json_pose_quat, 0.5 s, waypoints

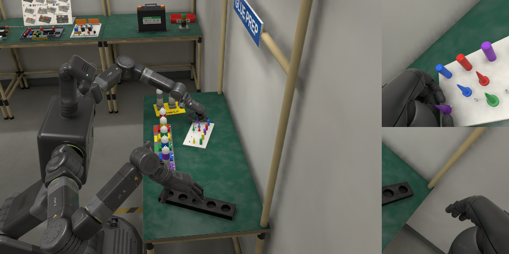R 450 -368 1023, 0 0 -100, 100 9 0, 96, tips 15 -12 123, 21 106 124, 4 106 125, -13 107 122, -28 104 102. L 602 410 757, 0 0 -100, -100 8 0, 10, tips 17 -29 106, 18 -65 108, 6 -43 74, -10 -40 66, -21 -39 60. Base. Camera 401 -1154 1898, 8 80 -60, 99 -10 0
{"right": {"position": [0.450, -0.368, 1.023], "rotation": [0.001, 0.674, 0.739, 0.000], "gripper": 0.096, "thumb": [0.015, -0.012, 0.123], "index": [0.021, 0.106, 0.124], "middle": [0.004, 0.106, 0.125], "ring": [-0.013, 0.107, 0.122], "little": [-0.028, 0.104, 0.102]}, "left": {"position": [0.602, 0.410, 0.757], "rotation": [0.000, 0.679, -0.734, -0.003], "gripper": 0.010, "thumb": [0.017, -0.029, 0.106], "index": [0.018, -0.065, 0.108], "middle": [0.006, -0.043, 0.074], "ring": [-0.010, -0.040, 0.066], "little": [-0.021, -0.039, 0.060]}, "base": [0.000, 0.000, 0.000]}

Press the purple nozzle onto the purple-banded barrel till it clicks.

{"right": {"position": [0.450, -0.367, 1.023]}, "left": {"gripper": 0.000, "thumb": [0.017, -0.034, 0.106], "index": [0.019, -0.056, 0.108], "middle": [0.006, -0.043, 0.075], "ring": [-0.010, -0.040, 0.067]}}
